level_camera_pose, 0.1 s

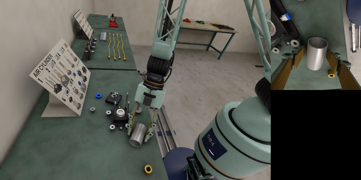R 86 557 340, -14 91 -40, 94 0 -33, 74. Camera 1433, 8 64 76, 99 -12 0
R522639335486591460594500467074

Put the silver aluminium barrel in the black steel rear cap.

R522640335486591460594500467074
